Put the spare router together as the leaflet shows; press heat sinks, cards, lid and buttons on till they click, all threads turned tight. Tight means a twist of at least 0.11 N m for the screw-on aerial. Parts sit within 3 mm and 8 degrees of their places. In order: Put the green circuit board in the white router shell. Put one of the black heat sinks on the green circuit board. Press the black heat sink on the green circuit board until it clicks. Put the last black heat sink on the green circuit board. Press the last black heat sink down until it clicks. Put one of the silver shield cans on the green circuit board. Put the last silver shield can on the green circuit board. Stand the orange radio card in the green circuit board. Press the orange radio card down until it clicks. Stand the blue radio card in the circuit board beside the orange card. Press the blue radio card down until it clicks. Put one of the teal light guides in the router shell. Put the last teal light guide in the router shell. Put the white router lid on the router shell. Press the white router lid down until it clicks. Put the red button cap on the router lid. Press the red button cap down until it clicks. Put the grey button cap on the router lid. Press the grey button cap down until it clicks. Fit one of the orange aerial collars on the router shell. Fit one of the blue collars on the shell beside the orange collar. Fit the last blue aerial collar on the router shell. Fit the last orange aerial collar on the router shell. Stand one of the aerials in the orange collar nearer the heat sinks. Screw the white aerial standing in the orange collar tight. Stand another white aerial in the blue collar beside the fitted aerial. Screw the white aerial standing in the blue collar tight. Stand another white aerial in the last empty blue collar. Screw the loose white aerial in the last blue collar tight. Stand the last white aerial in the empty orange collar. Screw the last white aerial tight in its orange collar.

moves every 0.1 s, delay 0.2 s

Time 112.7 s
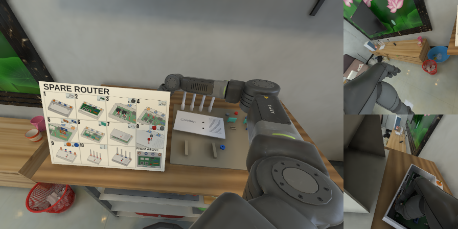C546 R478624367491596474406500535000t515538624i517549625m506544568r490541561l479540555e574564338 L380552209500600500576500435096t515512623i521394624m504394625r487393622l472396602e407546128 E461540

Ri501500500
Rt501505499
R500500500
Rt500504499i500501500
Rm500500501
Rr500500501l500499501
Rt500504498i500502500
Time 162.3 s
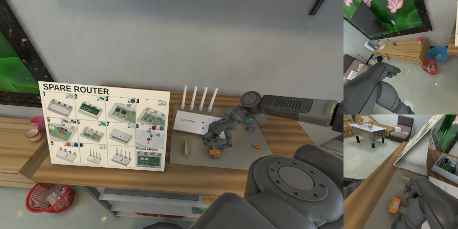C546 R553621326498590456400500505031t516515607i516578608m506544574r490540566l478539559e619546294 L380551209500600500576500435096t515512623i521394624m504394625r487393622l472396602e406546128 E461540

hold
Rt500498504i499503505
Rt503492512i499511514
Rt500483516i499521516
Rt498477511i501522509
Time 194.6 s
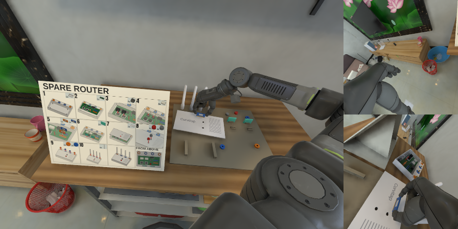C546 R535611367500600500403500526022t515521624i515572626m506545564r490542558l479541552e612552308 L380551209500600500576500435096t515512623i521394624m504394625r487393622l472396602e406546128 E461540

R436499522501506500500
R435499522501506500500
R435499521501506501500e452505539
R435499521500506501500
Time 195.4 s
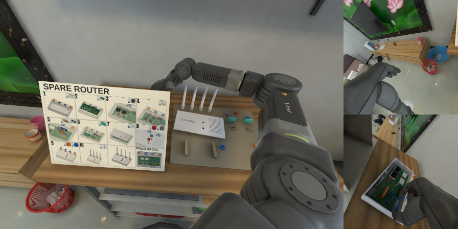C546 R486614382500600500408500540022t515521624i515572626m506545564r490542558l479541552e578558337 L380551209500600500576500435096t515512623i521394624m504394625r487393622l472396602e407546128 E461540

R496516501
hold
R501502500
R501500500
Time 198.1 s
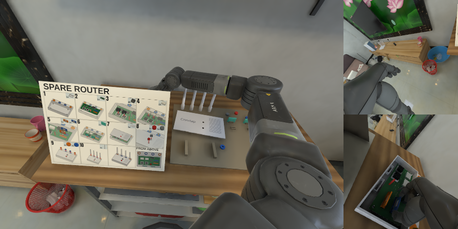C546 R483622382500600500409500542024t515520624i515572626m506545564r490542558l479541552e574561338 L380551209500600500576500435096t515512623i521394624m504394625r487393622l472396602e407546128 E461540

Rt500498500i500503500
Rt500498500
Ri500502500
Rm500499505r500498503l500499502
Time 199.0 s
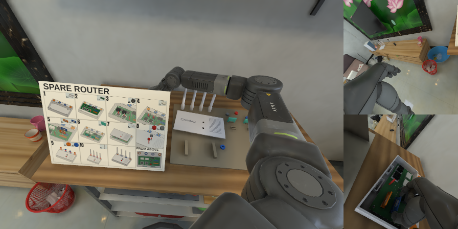C546 R483621382500600499409500542028t515518624i515576626m506544571r490539563l479539556e574561338 L380551209500600500576500435096t515512623i521394624m504394625r487393622l472396602e407546128 E461540

R500492500r500500502
R500494500l500500501
hold
hold
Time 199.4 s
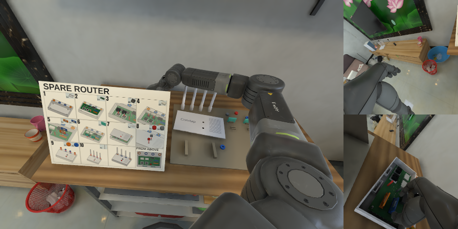C546 R483618382500600499409500542027t515518624i515575626m506543574r490540566l479539559e574560338 L380551209500600500576500435096t515512623i521394624m504394625r487393622l472396602e407546128 E461540

hold
R500500501t500505500i500494500
R499500502
Rt500505500i500494500
Rt500504500i500494500
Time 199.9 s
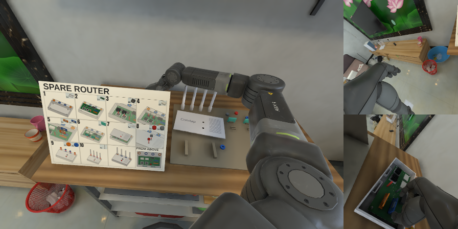C546 R483618382500600499409500542023t515520624i515572626m506543574r490540566l479539559e574560338 L380551209500600500576500435096t515512623i521394624m504394625r487393622l472396602e407546128 E461540

Rt500504500i500494500
Rt500504500i500494500
Rt500504500i500494500
R501500500t500504500i501494500
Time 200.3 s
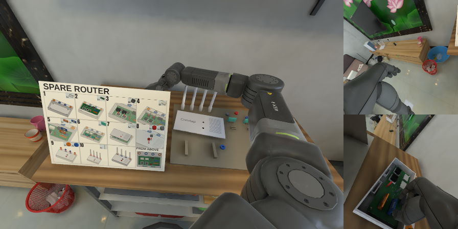C546 R483618383500600499409500542014t515525624i515565626m507543574r490540566l479539559e574560338 L380551209500600500576500435096t515512623i521394624m504394625r487393622l472396602e407546128 E461540

Rt500505500i501493500
Rt500505500i501493500
R500500500t499505500i500493500
R500501500t499505500i500494499
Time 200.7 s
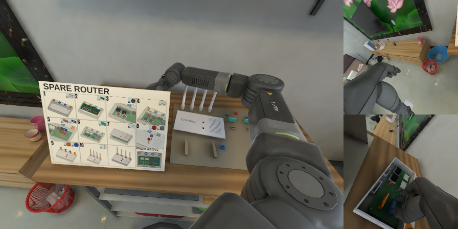C546 R483618383500600499409500542004t515531624i516556626m506543574r490540566l479539559e574560338 L380551209500600500576500435096t515512623i521394624m504394625r487393622l472396602e407546128 E461540

R500504500t500505500
R500507500t500505500
R500509500t500505500e498499501
R500512500t500506499
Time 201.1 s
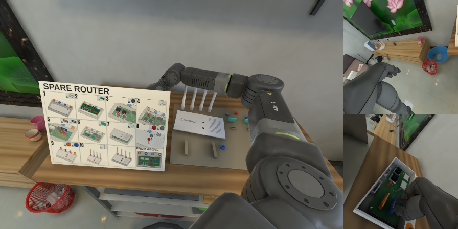C546 R483619383500600500409500542000t515536625i517550625m506543574r490540566l479539559e574561338 L380551209500600500576500435096t515512623i521394624m504394625r487393622l472396602e407546128 E461540

R501513500t500504499
R501515501t501509497i501495498r500500499
Rt502514495i503487495m500500497r500500497l501500497
R501512501t502518494i503483493
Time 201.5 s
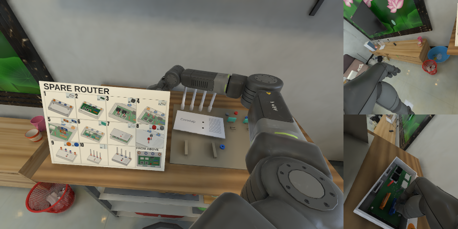C546 R483620383499600500409499542000t514539624i517551625m506543574r490540566l479539559e573560339 L380551209500600500576500435096t515512623i521394624m504394625r487393622l472396602e406546128 E461540

R501509501t502517494m500500497r500500497
R501505501m500500497r500500497l501500498
R501498501m500500497r500500497l500500498
R501492501i502484493m500500497r500500497l500500498
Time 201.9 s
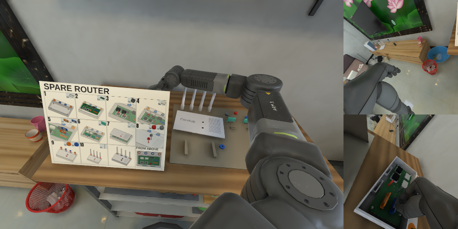C546 R483620383500600500409500542000t514540624i518549625m507543570r490540562l479539556e573560339 L380552209500600500576500435096t515512623i521394624m504394625r487393622l472396602e406546129 E461540

R500491501m500500497r500500497l500500498
R500493500t502509497i501492497m500500497l500501498
Rt502504499i501498499m500500497r500501498l500501498
Rm500501499r499502499l500501499
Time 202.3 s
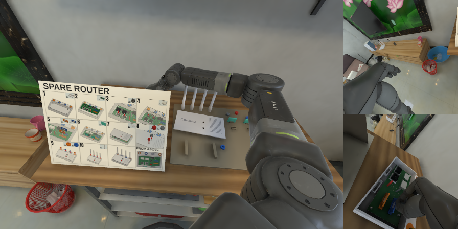C546 R483618382500600499409500542000t514540624i517549625m507544566r491540559l479539553e574560338 L380551209500600500576500435096t515512623i521394624m504394625r487393622l472396602e407546128 E461540

Rt501504498m500501501r499502500l500501501
R500498501t501501499i500500499m500500502l500500501
R500496500t500490500i498511502m500499505r500500502l500499503
R508490499t500479501i498524502m500499507r500499506l500499503
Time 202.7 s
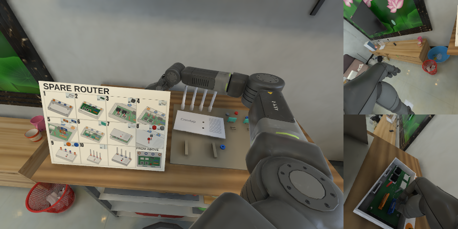C546 R483618383500600499409500542000t514540624i518551625m507544566r490541558l478541553e574559338 L380551209500600500576500435096t515512623i521394624m504394625r487393622l472396602e407546128 E461540

R523484497500498500500t500476500i498526500m500500506
R540484491499496501500m500500502r500499504l500500502
R554491482499494501500t500493500m500500502r500500502
R561499475498493501500i500502500r500500502l501500502
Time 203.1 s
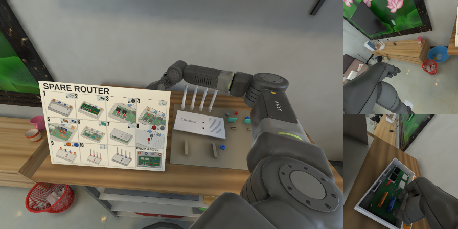C546 R491613381500600499408500540028t514517624i515577626m507543573r490540564l478540556e581558335 L380551209500600500576500435096t515512623i521394624m504394625r487393622l472396602e407546128 E461540

R563501472498493500500t501500500
R562501471498493500500l500500502
R561501471498493500500t501501500i500499500l500500501
R562502476498493500500l500500501
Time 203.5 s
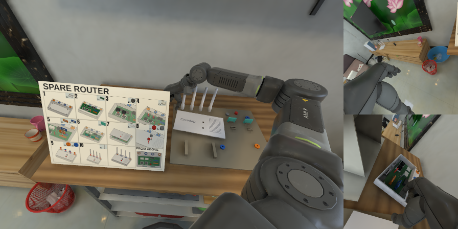C546 R512613373499600498405500532031t515515624i515579626m507543574r490540566l479540558e600555322 L380551209500600500576500435096t515512623i521394624m504394625r487393622l472396602e406546128 E461540

R565502483498493500500e531493461
R566502493498492500500e524496465
R567502504498492500500
R568503510497492500500
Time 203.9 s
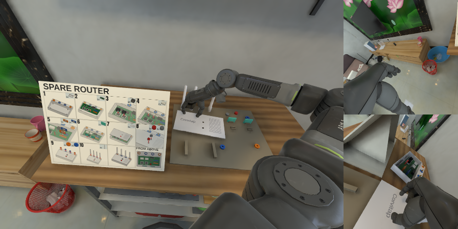C546 R536613364499600496403500523030t515516624i515578626m507543574r490540566l478539559e613552306 L380551209500600500576500435096t515512623i521394624m504394625r487393622l472396602e406546128 E461540

R566502513498493500500
R567501513498493500500
R567501513498492499500
R559501511498493499500
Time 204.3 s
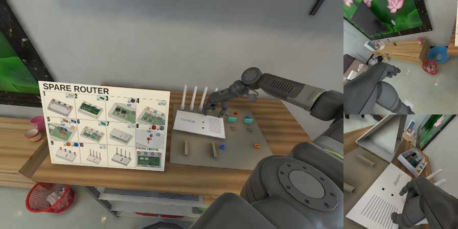C546 R563614368498600493401499514030t515516624i515578626m507543574r490540566l478540559e616552301 L380551209500600500576500435096t515512623i521394624m504394625r487393622l472396602e406546128 E461540

R544501509499495499500
R528501506500497500500
R512500503500498499500
hold
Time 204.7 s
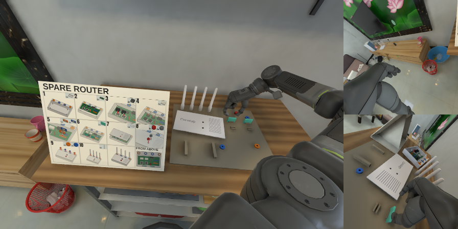C546 R585615372499600492400499505030t515516624i515578626m507543574r490540566l478540559e614552304 L380551209500600500576500435096t515512623i521394624m504394625r487393622l472396602e406546128 E461540

hold
hold
hold
hold
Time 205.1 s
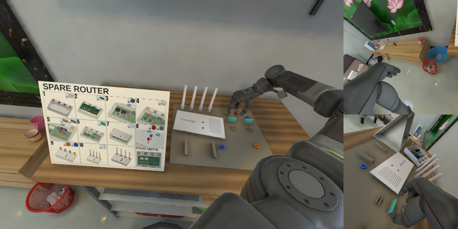C546 R586615372500600492400500504030t515516624i515578626m507543574r490540566l478540559e614552304 L380551209500600500576500435096t515512623i521394624m504394625r487393622l472396602e406546128 E461540

R498500501
hold
hold
hold
R498506500
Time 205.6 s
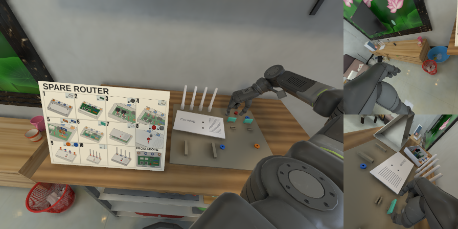C546 R586615372500600492400500504030t515516624i515578626m507543574r490540566l478540559e614552305 L380551209500600500576500435096t515512623i521394624m504394625r487393622l472396602e406546128 E461540

R498514500
R498517501
R499515501
R499511501
R499507500
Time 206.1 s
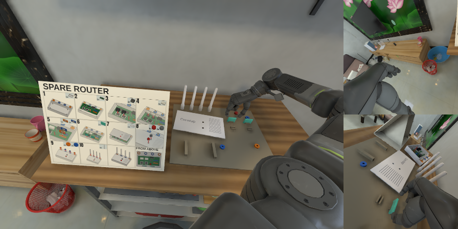C546 R585621372500600491400500504030t515516624i515578626m507543574r490540566l478540559e613552306 L380551209500600500576500435096t515512623i521394624m504394625r487393622l472396602e406546128 E461540

R499503500
hold
hold
hold
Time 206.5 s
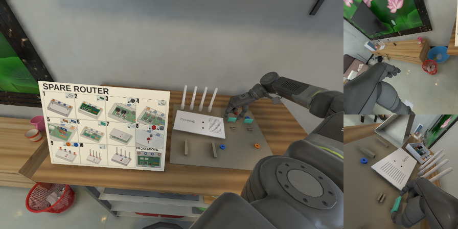C546 R586623372500600492400500504030t515516624i515578626m507543574r490540566l478540559e613553306 L380551209500600500576500435096t515512623i521394624m504394625r487393622l472396602e406546128 E461540

Rt500505500i500494500
hold
Ri500494500
Rt500504500i500494500
Rt500502500i500496499
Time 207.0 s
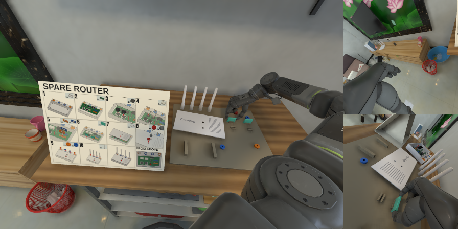C546 R586623372500600492400500504023t515520625i515572626m507543574r490540566l478540559e613553306 L380551209500600500576500435096t515512623i521394624m504394625r487393622l472396602e406546128 E461540

Rt500506499i500493498m500500498r500500498l501500499
Rt500507498i500493498m500500497r500500497l501500497
Rt501509499i501492499m500500497
Rm500500497r500500497l500500498
Rt500508499m500500497r500500497l500500498
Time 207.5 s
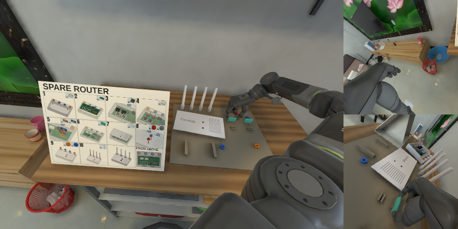C546 R586623372500600492400500504022t515520624i515571625m507543572r490540564l479540557e613553306 L380551209500600500576500435096t515512623i521394624m504394625r487393622l472396602e406546128 E461540

Rm500500497l500500498
Rm500500497r500500497l501501498
R499494500
R498487500m500500497r500501498l500501498
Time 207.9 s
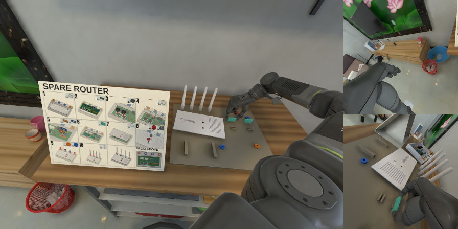C546 R586623372500600492400500504022t515521625i515571626m507543568r490540561l479540555e613553306 L380551209500600500576500435096t515512623i521394624m504394625r487393622l472396602e406546128 E461540

R493473499500501500500
R485463497
R466468492499503500500m500501499r500501499
R447482487499504500500e506501489
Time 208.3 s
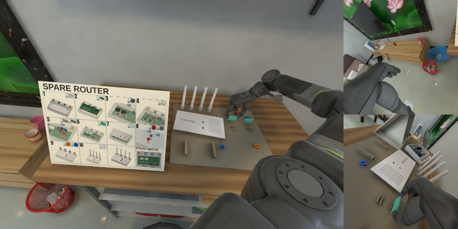C546 R583614372499600492400500505022t515521625i515571626m507543565r490541558l478541553e614552304 L380551209500600500576500435096t515512623i521394624m504394625r487393622l472396602e406546128 E461540

R435493484500505500500
R433497484500505500500
R433499483500505500500
R433500485500505501500
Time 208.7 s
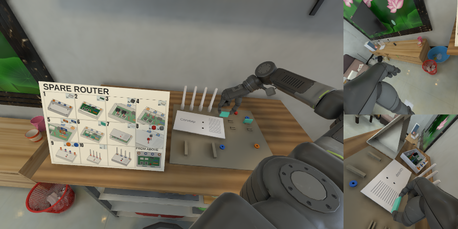C546 R561610366500600491401501511022t515521625i515571626m507544564r490542558l478541552e616552302 L380551209500600500576500435096t515512623i521394624m504394625r487393622l472396602e406546128 E461540

R433499491500506501500
R433499500500506501500
R436499512500505500500
R437499521500505500500
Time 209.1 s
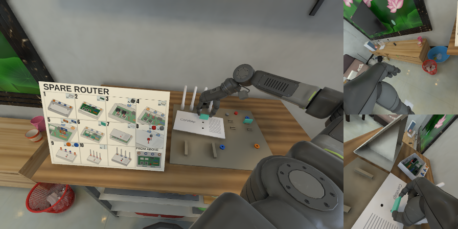C546 R538610362499600491402500518022t515521625i515571626m507544564r490542558l478541552e612552309 L380551209500600500576500435096t515512623i521394624m504394625r487393622l472396602e406546128 E461540

R437499527500505501500
R438499527500505501500
R437499525500506500500
R437499522501506500500e452504534
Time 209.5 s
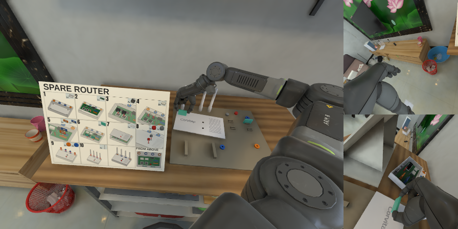C546 R514610370498600491403500524022t515521625i515571626m507544564r490542558l478541552e597556325 L380551209500600500576500435096t515512623i521394624m504394625r487393622l472396602e406546128 E461540

R435499516501505500500
R435499510501505500500
R433499505500506500500
R434499504501506500500
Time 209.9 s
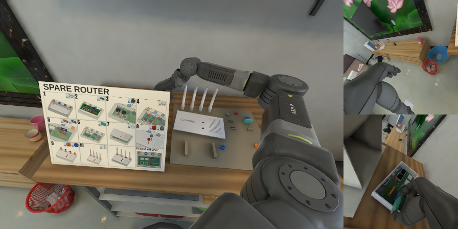C546 R489609377498600491405500531022t515521625i515571626m507544564r490542558l478541552e577558337 L380551209500600500576500435096t515512623i521394624m504394625r487393622l472396602e407546128 E461540

R434500504501505500500e442499516
R437503504501505500500e444499511
R451513503500504501500e453504507
R469524502501503501500
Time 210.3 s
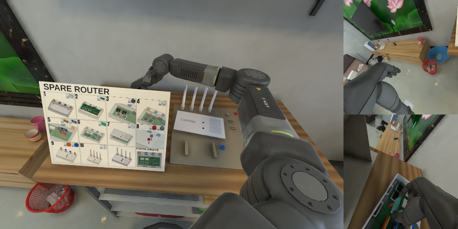C546 R460610378497600491408501538022t515521625i515571626m507544564r490542558l478541552e555558343 L380551209500600500576500435096t515512623i521394624m504394625r487393622l472396602e407546128 E461540

R488525501
R497516501
R501507500
hold
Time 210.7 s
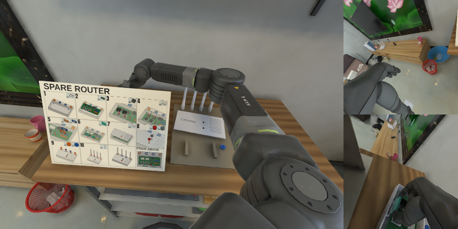C546 R451618379496600492409500541022t515521625i515571626m507544564r490542558l478541552e547561343 L380551209500600500576500435096t515512623i521394624m504394625r487393622l472396602e407546128 E461540

hold
Rt502508499r499501499
hold
hold
